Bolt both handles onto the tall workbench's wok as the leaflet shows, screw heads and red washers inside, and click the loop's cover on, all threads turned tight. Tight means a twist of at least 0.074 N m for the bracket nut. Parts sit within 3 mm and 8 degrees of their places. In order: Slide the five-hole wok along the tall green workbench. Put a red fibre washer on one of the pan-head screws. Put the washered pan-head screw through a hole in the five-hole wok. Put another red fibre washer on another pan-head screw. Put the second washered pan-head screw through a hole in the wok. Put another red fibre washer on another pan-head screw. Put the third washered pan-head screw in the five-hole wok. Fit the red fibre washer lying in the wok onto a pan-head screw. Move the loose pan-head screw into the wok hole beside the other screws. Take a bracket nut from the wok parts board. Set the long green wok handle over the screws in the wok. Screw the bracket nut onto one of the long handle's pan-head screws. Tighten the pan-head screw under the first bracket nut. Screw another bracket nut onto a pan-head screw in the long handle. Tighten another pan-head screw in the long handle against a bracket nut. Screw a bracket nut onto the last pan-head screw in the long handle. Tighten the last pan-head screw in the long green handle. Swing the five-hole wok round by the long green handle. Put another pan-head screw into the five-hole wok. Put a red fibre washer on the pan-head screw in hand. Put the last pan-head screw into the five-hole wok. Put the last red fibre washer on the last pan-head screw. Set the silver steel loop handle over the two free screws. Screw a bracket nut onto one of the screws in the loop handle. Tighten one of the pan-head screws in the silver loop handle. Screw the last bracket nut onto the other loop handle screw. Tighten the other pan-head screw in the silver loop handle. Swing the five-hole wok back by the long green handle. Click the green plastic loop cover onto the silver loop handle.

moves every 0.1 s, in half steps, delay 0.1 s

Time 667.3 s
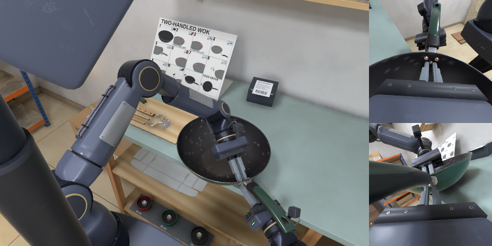C542 R542670367456493590585530544007e595625260 L542669370532555423408500462008e467588391

R489492506488486537500
R489492506488486535500
R491494506492490522500
R491494508497496509500 L502504489503502495500
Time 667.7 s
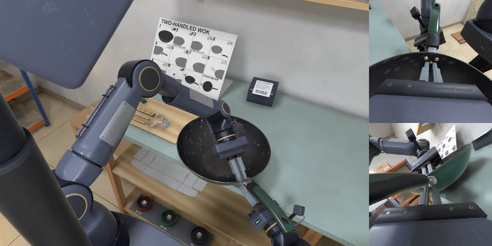C542 R542670367450490586573550548007e596622265 L542669370531555423407500462008e467588391

R493494507504504489500 L502504489509508480500
R493494507511510474500 L504504489514514465500
R494496509514514465500 L504504489518518454500
R493496507514514465500 L504502489519518456500
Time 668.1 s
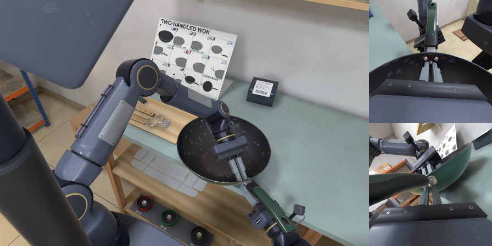C542 R542670367451491587576545547007e596622264 L542669370535555424406513467008e465588392

R493494507510508476500 L504502489513512469500
R491494508503502493500
R491494506496494513500
R489494506491488528500
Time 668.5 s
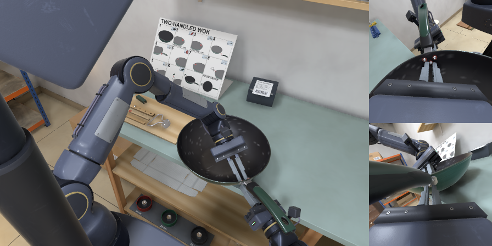C542 R542670367456492589585530544007e596625261 L543669370540554426409535477008e461588395

R489494506488486535500
R489492506488486535500
R491494506492490522500
hold
